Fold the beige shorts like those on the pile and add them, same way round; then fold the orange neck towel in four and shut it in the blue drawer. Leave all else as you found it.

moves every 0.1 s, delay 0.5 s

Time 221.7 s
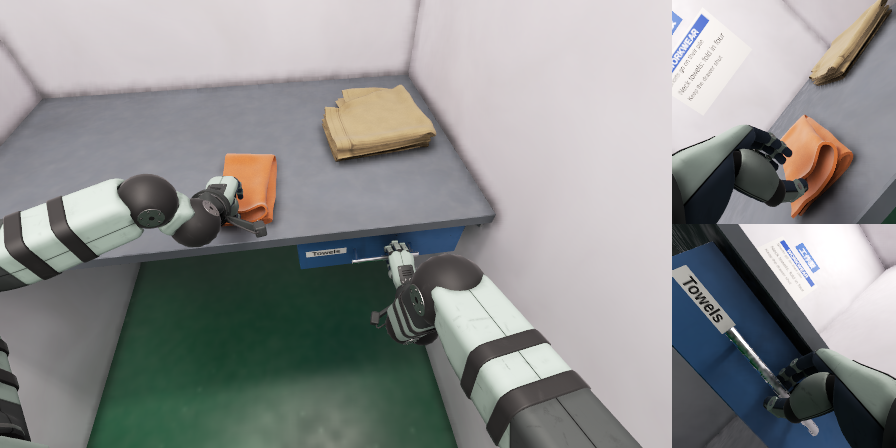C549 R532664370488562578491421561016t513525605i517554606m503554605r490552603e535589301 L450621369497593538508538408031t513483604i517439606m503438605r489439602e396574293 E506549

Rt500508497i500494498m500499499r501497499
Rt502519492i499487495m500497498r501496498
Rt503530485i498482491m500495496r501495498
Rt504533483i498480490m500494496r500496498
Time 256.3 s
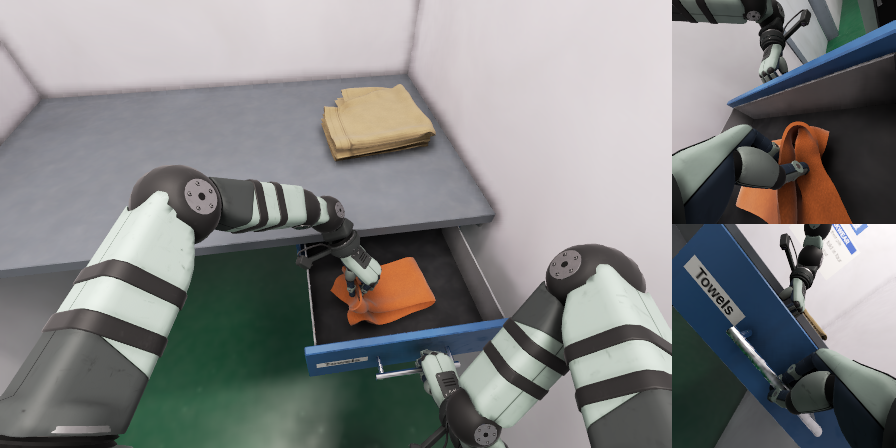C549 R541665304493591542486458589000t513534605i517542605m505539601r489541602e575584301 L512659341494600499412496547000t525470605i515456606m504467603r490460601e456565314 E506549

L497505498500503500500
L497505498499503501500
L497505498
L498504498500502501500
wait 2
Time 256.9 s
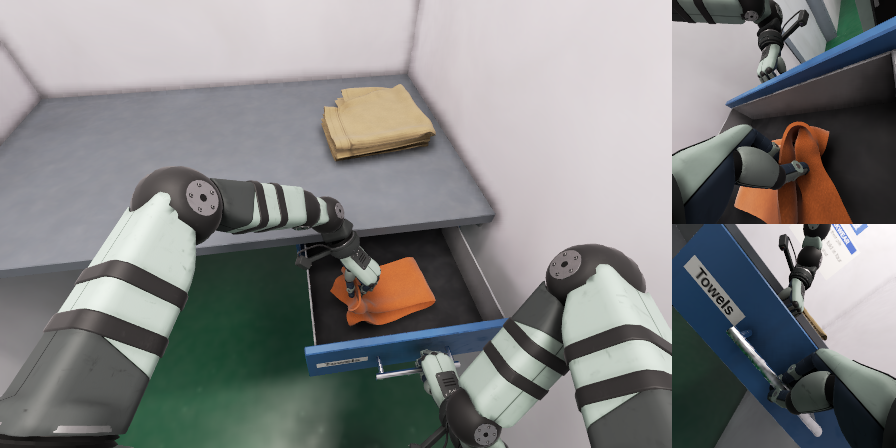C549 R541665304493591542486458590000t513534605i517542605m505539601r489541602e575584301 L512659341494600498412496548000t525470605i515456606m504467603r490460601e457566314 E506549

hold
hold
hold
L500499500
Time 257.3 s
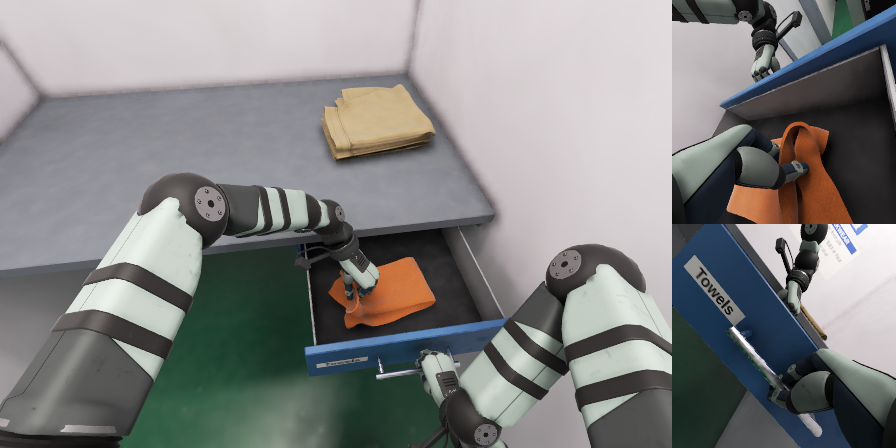C549 R541665304493591542486458590000t513534605i517542605m505539601r489541602e575584301 L511662341493600498414495551000t525470605i515456606m504467603r490460601e458568314 E506549

hold
hold
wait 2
L498499498t490483494i501511496m500497501r499498500
L497499498t489496498i502499500m499486503r499488502
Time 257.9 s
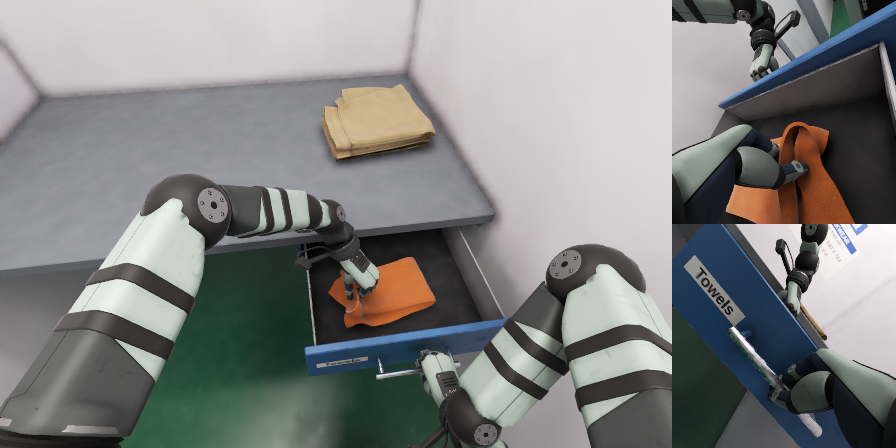C549 R541665304493591542486458590000t513534605i517542605m505539601r489541602e575584301 L511662341493600498414495552000t525470605i515456606m504467603r490460601e458568314 E506549

L497499498t488513499i503481501m499473504r499479502
L497499498t488520499i501476499m499471503r500477501
L497499498t491521498i501477497m500475500
L496499498t497513499i500487497m500486499r500490499
Rt504527486i499483491m499495497 L496499498t499504500i500495500r500494499
L497499498i500500501m500498500
L497499498
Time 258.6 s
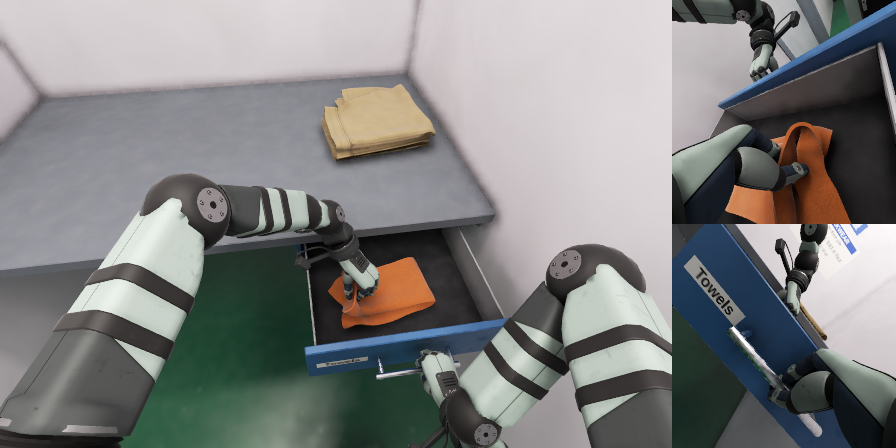C549 R541665304493591542486458590000t513534605i517542605m505539601r489541602e575584301 L511662341493600498414495551006t520473605i517452607m504455605r489450603e458568314 E506549

L497498498i500501500
L497496498
L497493498
L498492498
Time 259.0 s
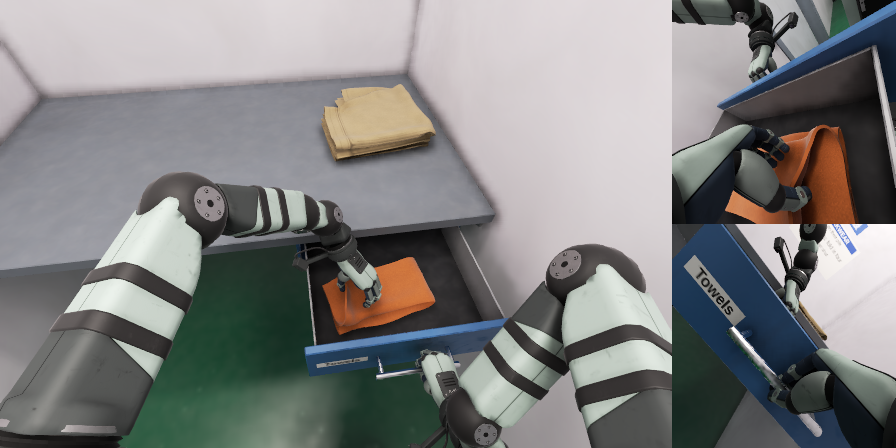C549 R541665304493591542486458590000t513534605i517542605m505539601r489541602e575584301 L510662341493600498414495552048t512491604i518430605m503431605r489433602e457567314 E506549

L498491498500500499500
L498489499500498499500
L498486499501496498500
L499485498501495498500
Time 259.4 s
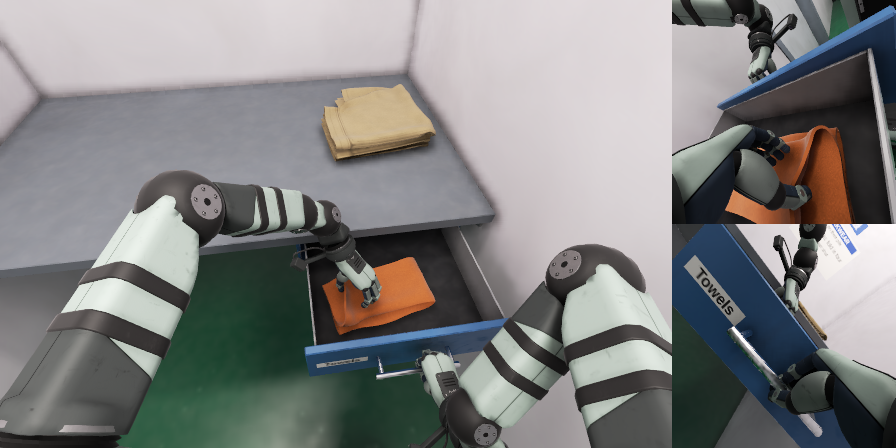C549 R541665304493591542486458590000t513535604i517542605m504539601r489541602e575584301 L509662340493600498414495552047t512490605i518431605m503431605r489431602e457567314 E506549

L499484498501494497500
L499484498501494498500
L499484499501495498500
L499484499501495498500
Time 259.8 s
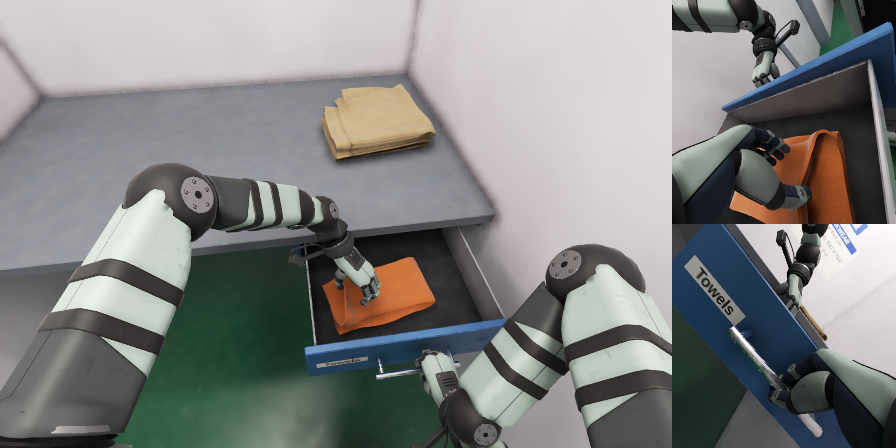C549 R541665304493591542486458589000t513535604i517542605m504539601r489541602e575584301 L509658340494600498414495551047t512490605i518431605m503431605r489431602e455564314 E506549

Ri499484492 L498485499501495497500e487493498
L499490499e491498499
L499496498
hold
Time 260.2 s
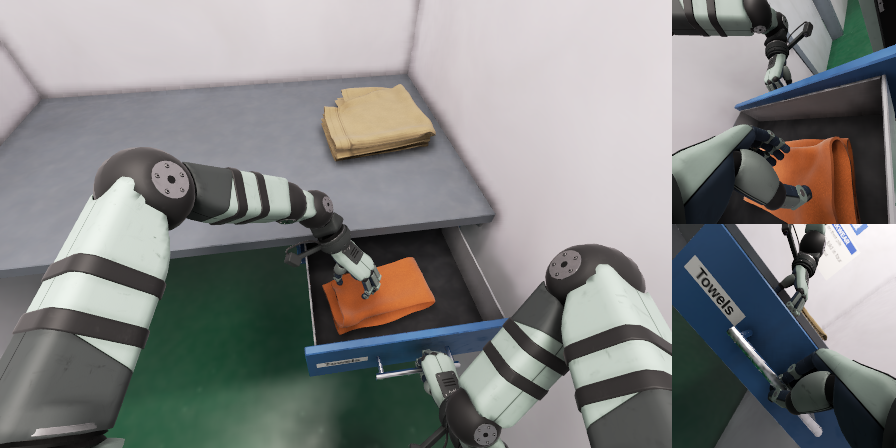C549 R541665304493591542486458589000t513535604i517542605m504539601r489541602e575584301 L509652340497600499410498543047t512490605i518431605m503431605r489431602e451558313 E506549

hold
L498494499500498500500t500502500i500498500m500498500r500498500
L496487499500497500500t500505500i500495500m500495500r500495500
L495479499500496499500t500509500i500491500m500492500r500491500
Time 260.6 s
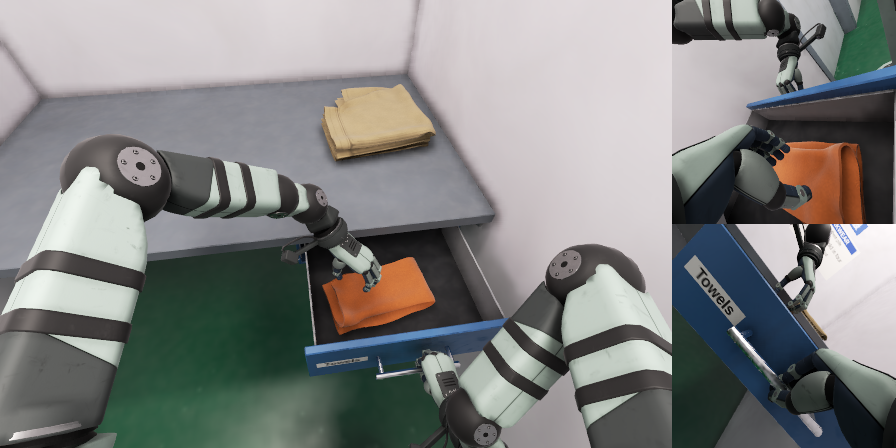C549 R541665304493591542486458589000t513535604i517542605m504539601r489541602e575584301 L509647340500600500407500538047t512490605i518431605m503431605r489431602e446554312 E506549

L493475498500494499500t500511500i500489500m500490500r500489500
R499496499 L491471498500493499500t500512500i500489500m500489500r500489500
R499496500 L490470498500492499500t501511499i500492500m500488500r500489500
R499496502501501500500 L489472499499492498500t501509499i500492499m500490500r500493500
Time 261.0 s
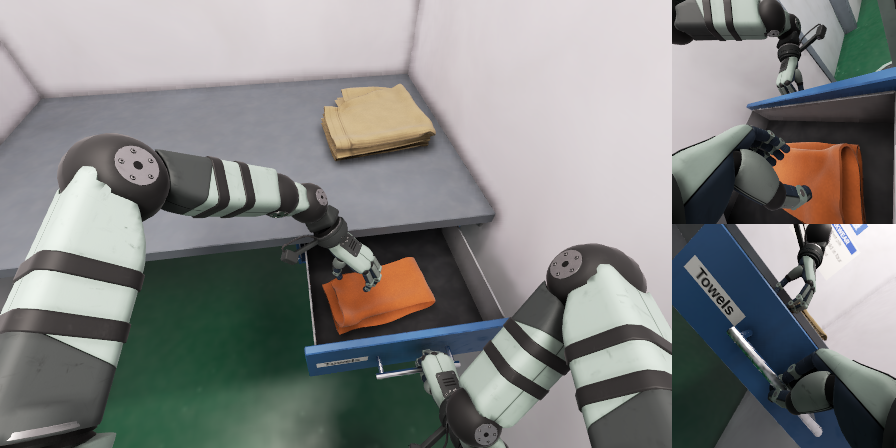C549 R541665304493591542486458589000t513535604i517542605m504539601r489541602e575583301 L508646340500600500407500537047t512491605i518431605m503431605r489430602e446554312 E506549

R499496503 L489475499499492498500r500494500
R498497506502500500500 L488479499500492499500t500503499
R498497508503500500500 L488483500500491499500
R498496509 L487486500500491498500
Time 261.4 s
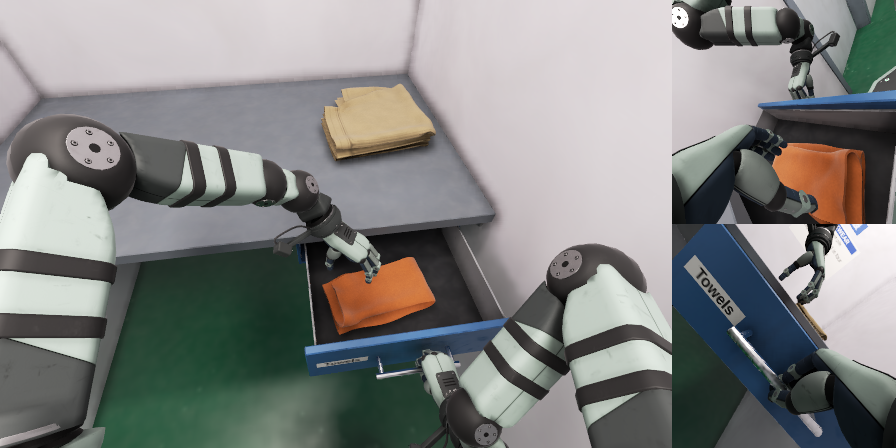C549 R541665304493591542486458590000t513535604i517542605m504539601r489541602e575583301 L506636340501600500404501529070t512502605i518419606m503420606r489419602e440547309 E506549

R498496510503500500500 L486487499500491498500
R497496512504500500500 L485487499500491499500
R497496514504500500500i499485493 L485487500500491499500e481497491
R497496515504501500500 L484488500501491498500e480498491
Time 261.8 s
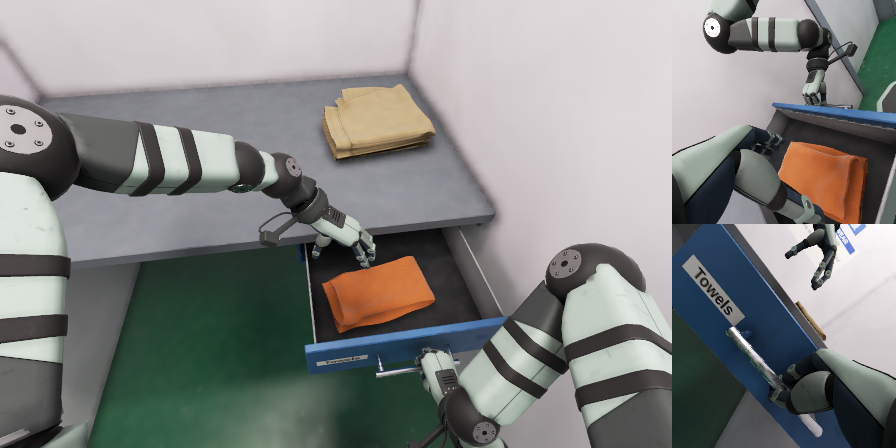C549 R541665305493590543487457589000t513534604i517541605m504539601r489541602e575583302 L503627341503600500402503519080t513510603i518412605m503410606r489411602e433540305 E506549

R497497516504501500500 L483489500501491498500
R497497517505500501500 L483490500500491499500
R497496518505500501500 L483491500500491499500
R497496520505500500500 L483491500500490498500
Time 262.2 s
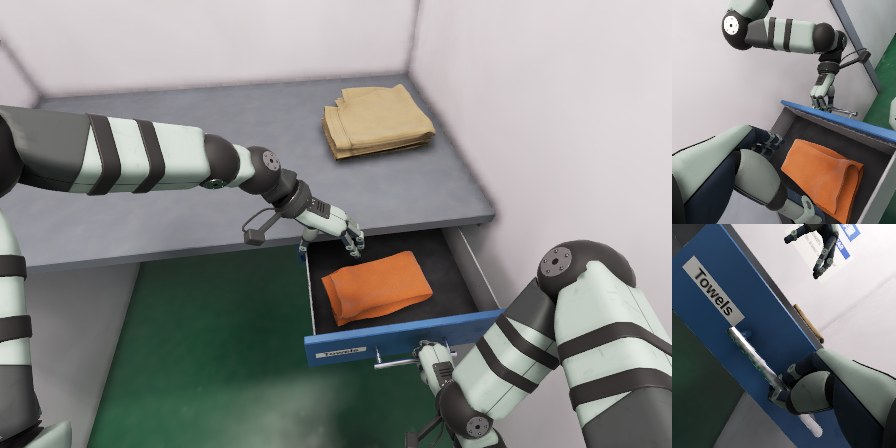C549 R541665310493588547487453587000t513534604i517541605m504539601r489540602e573583303 L497620341505600500400505504080t513511603i518412605m503410606r489410602e426537301 E506549

R497496521505500500500 L483491500500490498500
R497496521505500500500 L482491500500491499500
R497496521505501500500 L482492499501491499500
R497496522505501501500 L482493499501491499500
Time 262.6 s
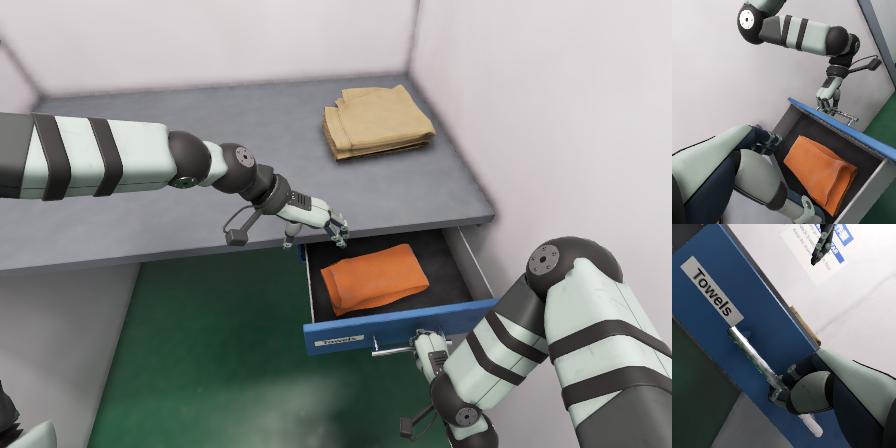C549 R540666316492585551487448584000t513534604i517542605m504538601r489540602e569582304 L490616341507600502401508491080t513511603i518412605m503410606r489410602e418535296 E506549

R497496522505500501500 L482493500500491499500
R497496523505500500500 L482493500500491498500
R497496523506500500500 L482494500500491498500
R497496523506500500500 L482495499501491499500
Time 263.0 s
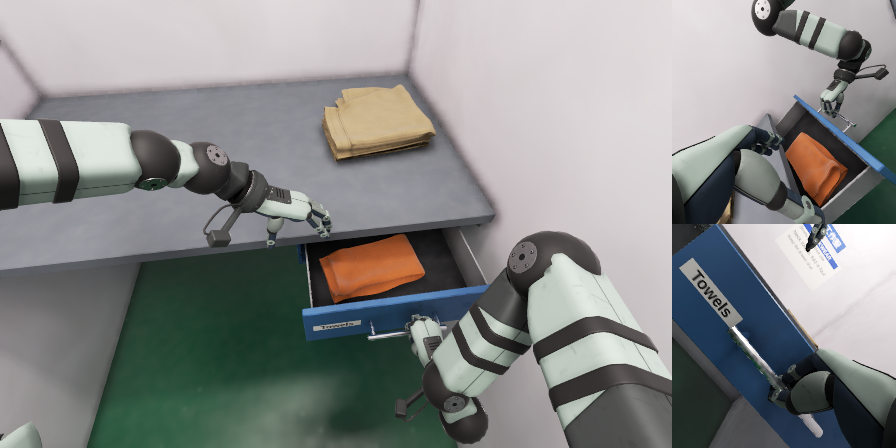C549 R539665324491582557487443581000t513534604i517542605m504538601r489540602e563581305 L483613342509600503403510477080t513511603i518412605m503410606r489410602e411534290 E506549

R497496523505500501500 L482495499501491499500
R497496523505501501500t504527486i499484492m500499499 L483495499501490499500
R497496523505501500500t505528486m500500501r500498499 L483495499500490499500
R497496523505500500500 L483495499500491499500e487506488
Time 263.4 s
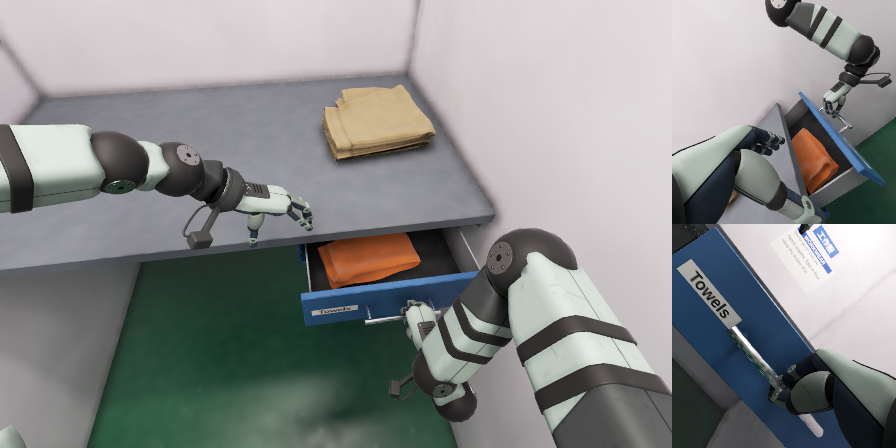C549 R537665333490578562488437577000t513534604i517542605m504538601r490540602e556580305 L476610342511599505407512465080t513511603i518412605m503410606r489410602e404534285 E506549

R497496522505500500500 L482495499501491499500
R497496521505500501500m500499499 L482495499501491500500
R497496520505500501500 L482495498501491500500
R498496520504500500500 L482495499501491500500
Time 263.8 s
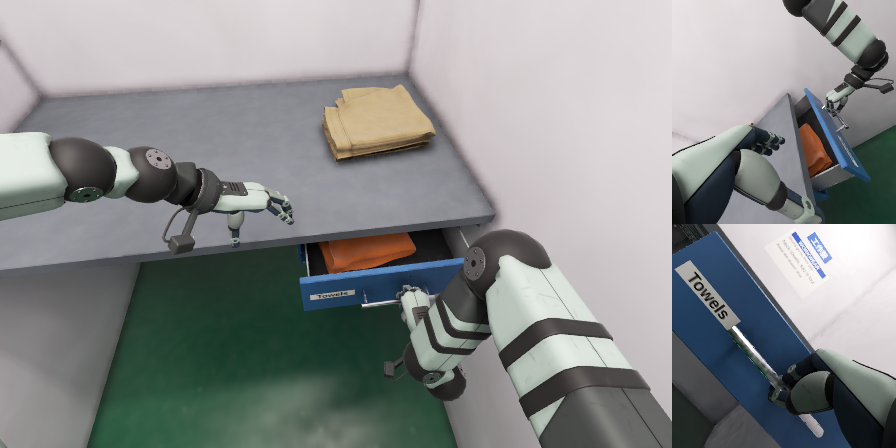C549 R536665343489573567489432573000t513535604i517542605m504538601r490540602e550581305 L468608342512599507413514452080t513511603i518412605m503410606r489410602e398535278 E506549

R498496519504501500500 L482496499501490499500
R498496518504501500500 L482496499501490499500
R498496517504500500500 L482496498501491499500
R499496516504500500500 L482496498501491500500e489513489
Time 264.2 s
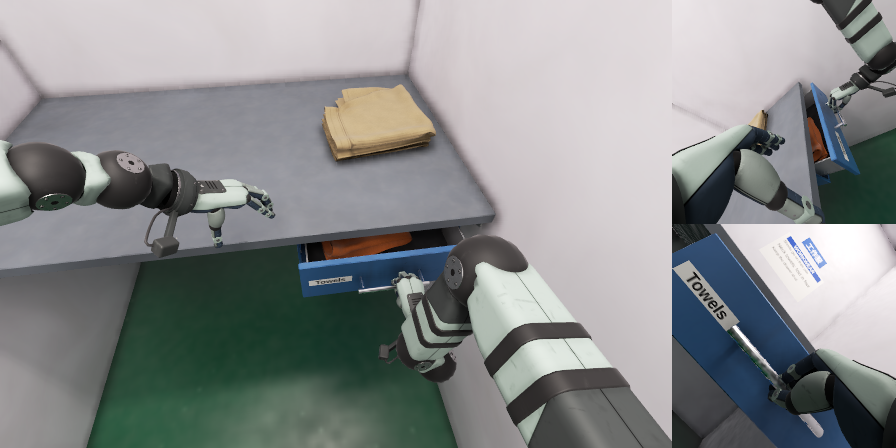C549 R535665351489569572490427568000t513535604i518542605m504538602r489539602e544583304 L461606342512599510421516441080t513511603i518412605m503410606r489410602e393537272 E506549

R499496515503500500500 L482496498501491500500e487519491
R499496513 L481496499501491499500e487522491
R499496512501500500500 L481497499501491499500e488522492
R499496511 L481497498501490500500e490522493
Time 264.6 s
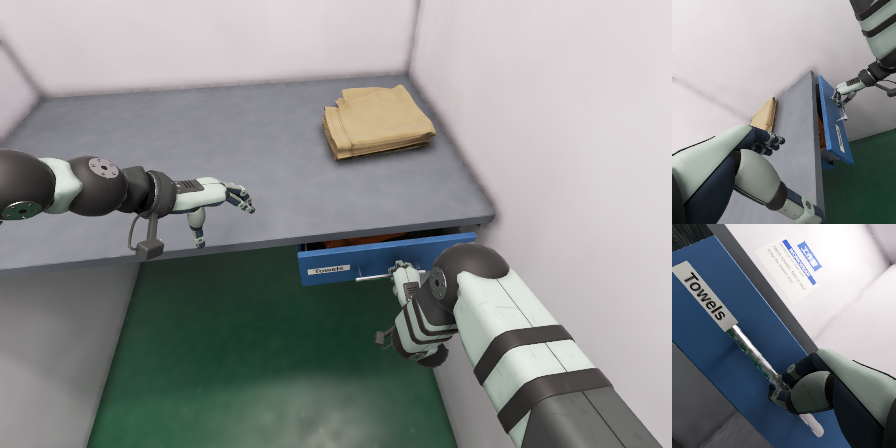C549 R533665359489565575491424564000t513535604i518541605m504539601r489539601e541586303 L453605343512598513430517431080t513511603i518412605m503410606r489410602e388540267 E506549

R500496509 L482497498501490500500e491523494
R500496507 L483498498500492500500e493521496
R500496506 L486499498500493500500
R500496505 L490499498501495500500
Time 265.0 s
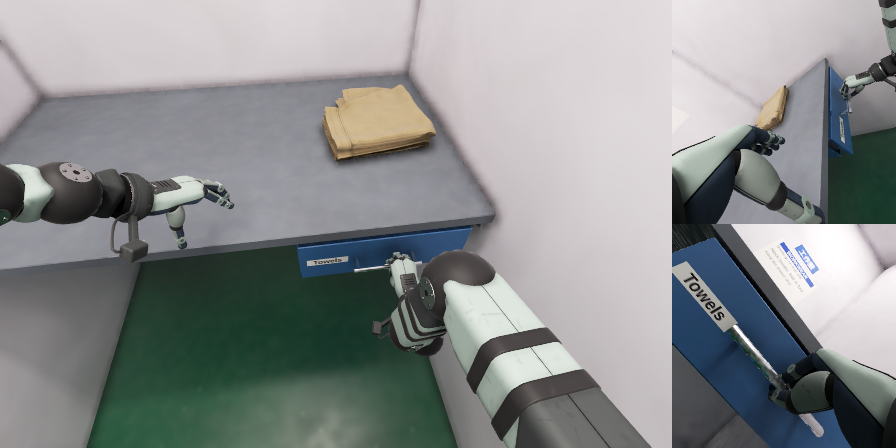C549 R532665365488562578491422561000t513535604i518542605m504539601r489539601e538588302 L445604343511598515440519423080t513511603i518412605m503410606r489410602e383547261 E506549

L494499498501497500500
R501496502 L497498498500498500500
hold
R501496501r500499500
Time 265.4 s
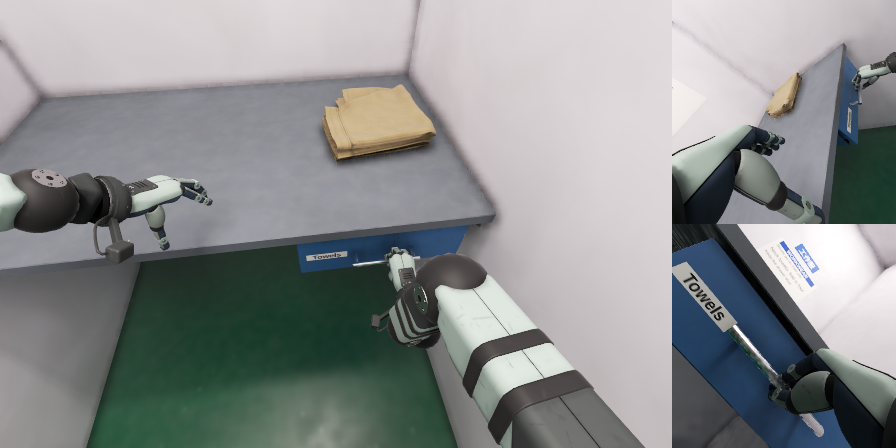C549 R532665368488562578491421561000t513535604i518542605m504539601r489539601e536589302 L437603342510598518451520415080t513511603i518412605m503410606r489410602e379558258 E506549

hold
hold
hold
hold
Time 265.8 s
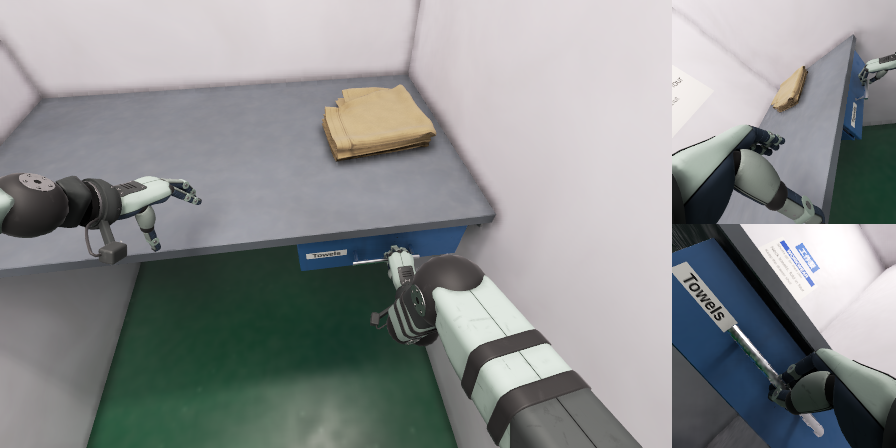C549 R532665370488562578491421561000t513535604i518542605m504539601r489539601e536589302 L434603342509598519455521413080t513511603i518412605m503410606r489410602e378561257 E506549

L502499498
hold
hold
hold
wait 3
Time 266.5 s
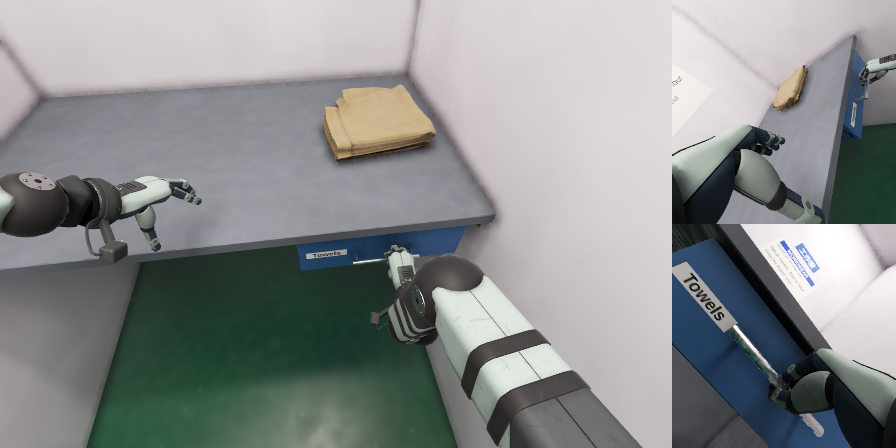C549 R532665370488562578491421561000t513535604i518542605m504539601r489539602e536589301 L434603342509598518456521413080t513511603i518412605m503410606r489410602e378561257 E506549

hold
hold
hold
Rt504527486
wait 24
R501496501
R501496502
R501496503
R500496504
R500497504i498484491e502498501
R501497504
R501497504
Ri498484492r501498499
hold
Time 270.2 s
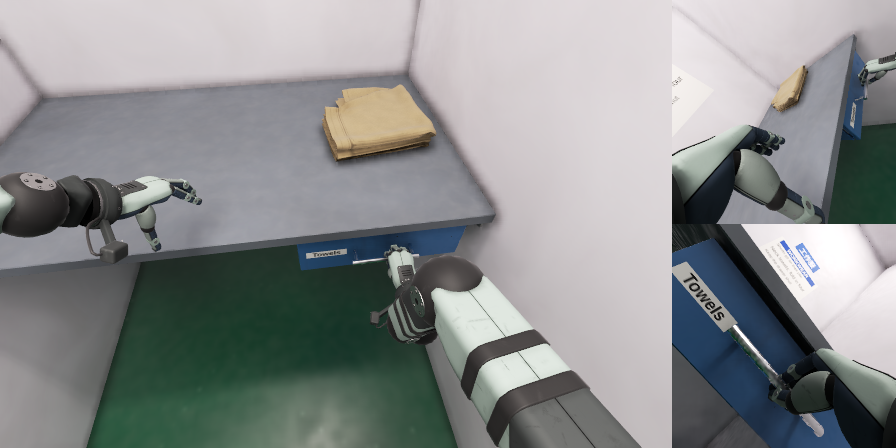C549 R532665370488562578491421561000t513535604i518542605m504539601r489539602e536589301 L434603342509598518456521413080t513511603i518412605m503410606r489410602e378561257 E506549

hold
hold
hold
hold
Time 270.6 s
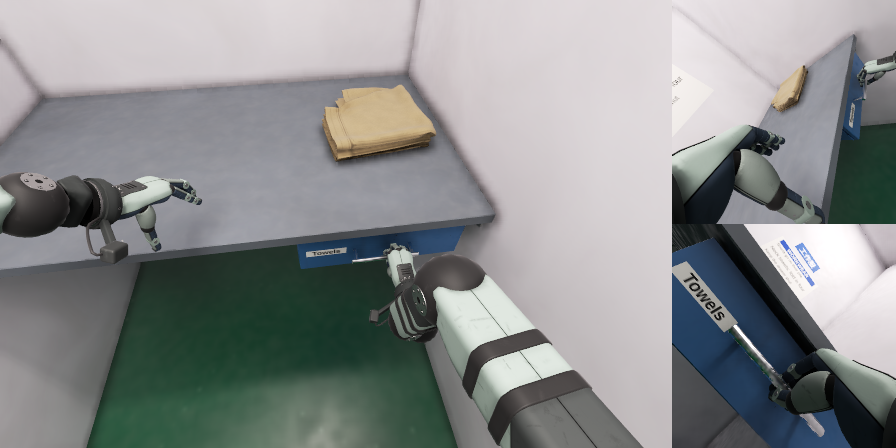C549 R532665371488562578491421561000t513536604i518541604m504539601r489539602e536589302 L434603342509598518456521413080t513511603i518412605m503410606r489410602e378561257 E506549

Rt505527486
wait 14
Rt506527486
hold
Rt504521491i498487494r500499500
R501496501t501507497i499496498m500499500
R501496500t499500500i499500500m500501500r500501500
R501496499t499500500i500501500
R502496498t500501499i500501500m500502500r500502500
R502497497t500501499i500501499m500502500
Rt500500499i500504500m500504501r500503500
R501498497t500496499i500509500m500509502r500508500
Rt500492499i500512501m500514503r500516500
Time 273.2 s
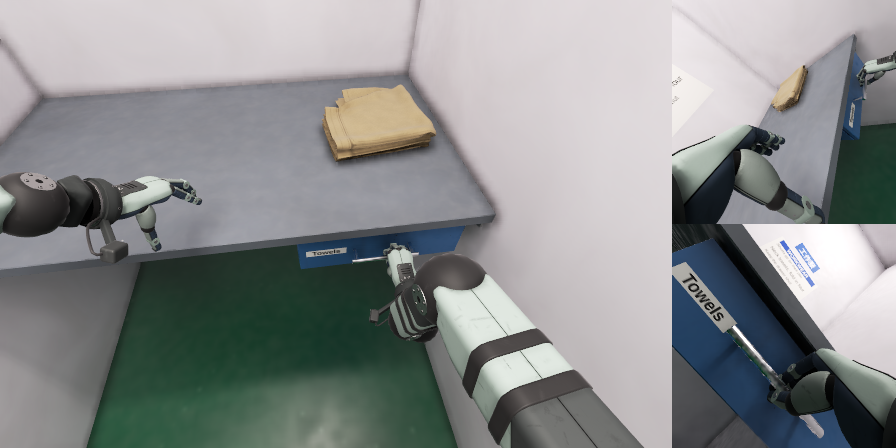C549 R532665371488561578491421561000t513533605i518542605m504539601r489539602e536589302 L434603342509598518456521413080t513511603i518412605m503410606r489410602e378561257 E506549

Rt500487499i500513501m500516503r500517500
Rt500486500i500513501m499515502
Ri500511500m499511501r500511500
Rt500495501
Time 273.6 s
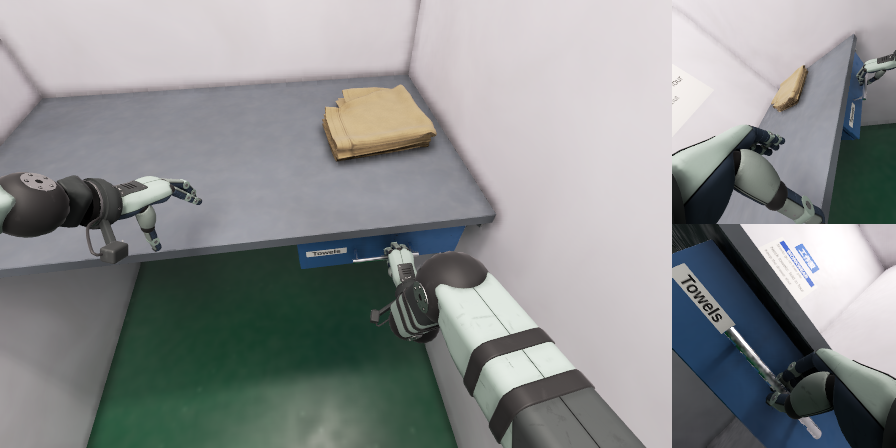C549 R532664371488561578491421561001t513530605i518544605m504542602r489541602e537588302 L434603342509598518456521413080t513511603i518412605m503410606r489410602e378561257 E506549

Rm500503500r500505500
hold
hold
hold
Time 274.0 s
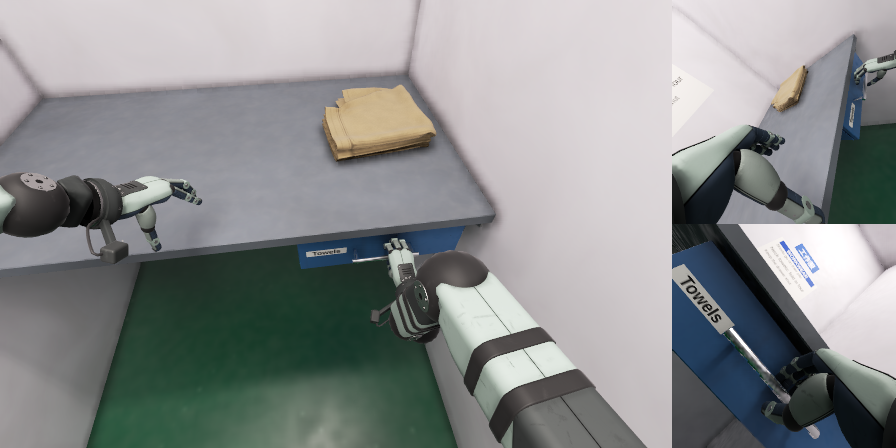C549 R532664371488561578491421561030t513517604i518560606m504560605r489559602e537587302 L434603342509598518456521413080t513511603i518412605m503410606r489410602e378561257 E506549

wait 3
R501498496
R501496493
R502494490
R503492487
R503491484500501500500
R503490483
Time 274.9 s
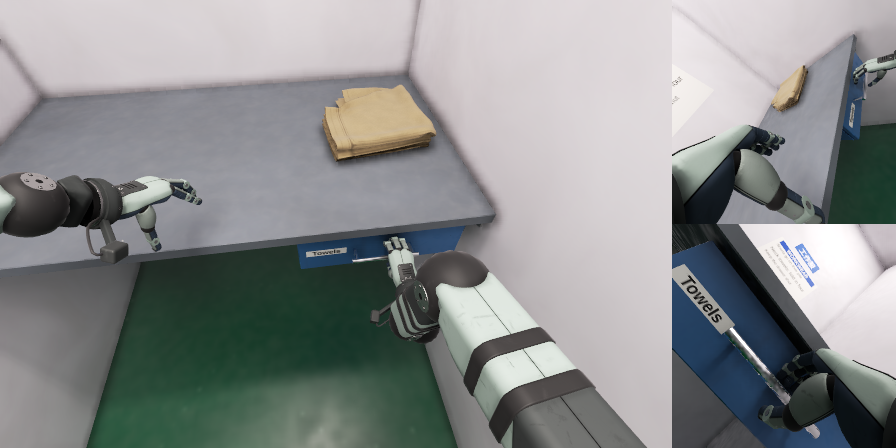C549 R532664371488562578491421561038t513514605i518565605m503564605r489565602e537587302 L434603342509598518456521413080t513511603i518412605m503410606r489410602e378561257 E506549

R503491483
R502491484
R501494489
hold
